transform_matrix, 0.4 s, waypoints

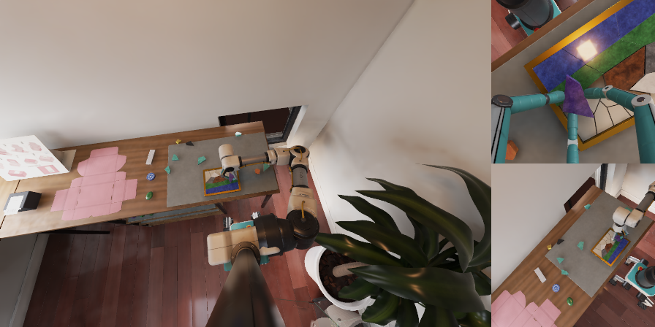R 409 17 921, -11 0 -99, 88 46 -10, 29, tips 0 -19 198, 21 11 199, -18 9 199. Base. Camera 37 -16 1970, 40 -6 -92, -17 -99 0
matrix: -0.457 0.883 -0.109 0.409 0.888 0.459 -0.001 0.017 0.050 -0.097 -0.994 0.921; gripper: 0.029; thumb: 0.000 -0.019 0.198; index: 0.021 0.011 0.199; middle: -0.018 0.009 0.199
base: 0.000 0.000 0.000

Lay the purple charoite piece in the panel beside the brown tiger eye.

matrix: 0.196 0.972 -0.133 0.427 0.980 -0.198 0.001 0.041 -0.025 -0.130 -0.991 0.911; gripper: 0.015; thumb: 0.000 -0.007 0.195; index: 0.000 -0.002 0.191; middle: 0.001 0.000 0.192
